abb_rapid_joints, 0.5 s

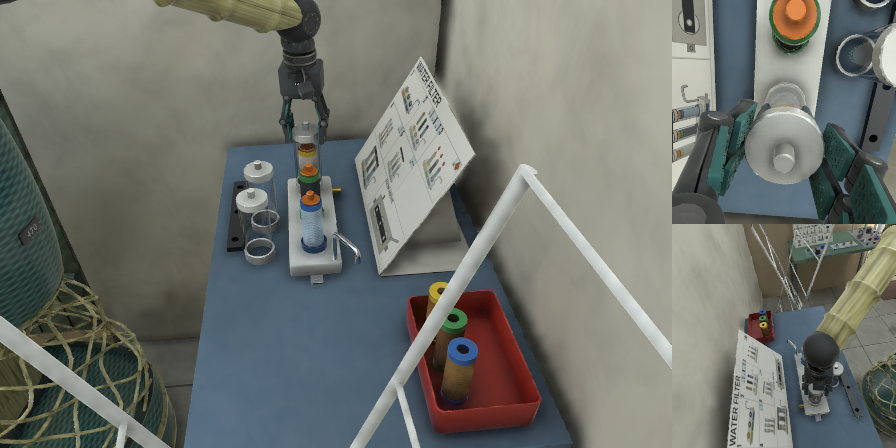R joints 143 -14 41 80 -16 -63 139, 701 252 182, 1 2 -100, -100 3 -1, 56. Torso joints 442. Camera 870 -714 721, -9 77 -63, 100 9 -3
MoveAbsJ [143.1,-13.5,40.9,80.5,-15.9,-62.9,139.4], vmax, fine, tool0;
g_MoveTo 56.3;
Set_torso [441.5];

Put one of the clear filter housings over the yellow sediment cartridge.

MoveAbsJ [140.3,-11.1,44.8,79.9,-21.7,-65.3,137.5], vmax, fine, tool0;
g_MoveTo 69.5;
